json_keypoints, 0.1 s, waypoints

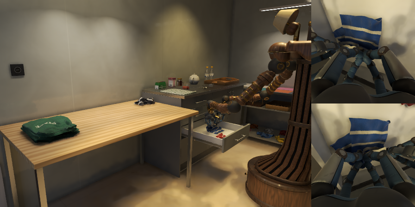R 724 -46 562, 16 35 -92, 68 64 36, 10, tips 0 -16 173, 12 -1 171, 1 14 172, -11 -1 171. L 724 63 563, 16 -40 -90, -68 62 -39, 6, tips 0 13 173, 11 0 171, -1 -12 172, -9 3 171. Base. Camera -438 2131 1319, 68 -70 -22, -72 -70 0
{"right": {"points": [705.1, -88.2, 672.8, 714.2, -55.5, 556.7, 734.4, -36.4, 567.5], "thumb": [0.0, -15.7, 172.9], "index": [11.7, -0.9, 170.8], "middle": [0.6, 13.7, 172.1], "ring": [-11.5, -1.5, 171.4]}, "left": {"points": [704.2, 110.9, 671.0, 714.8, 71.2, 557.4, 732.3, 55.2, 567.6], "thumb": [0.0, 13.0, 173.4], "index": [11.0, 0.4, 171.0], "middle": [-0.7, -12.4, 171.8], "ring": [-9.2, 2.7, 171.3]}, "base": [0.0, 0.0, 0.000]}

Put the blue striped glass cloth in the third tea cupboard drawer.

{"right": {"points": [700.2, -91.7, 661.1, 709.1, -53.4, 547.3, 722.8, -40.6, 554.4], "thumb": [0.0, 3.0, 159.8], "index": [-13.6, 0.3, 151.2], "middle": [0.3, -14.5, 150.6], "ring": [16.1, -0.3, 150.0]}, "left": {"points": [700.3, 106.6, 661.6, 708.9, 68.4, 547.7, 722.5, 55.6, 554.8], "thumb": [0.0, -7.1, 159.0], "index": [-15.1, -0.1, 150.9], "middle": [0.2, 16.0, 150.6], "ring": [16.9, 0.4, 150.6]}, "base": [-0.5, 0.2, 0.000]}
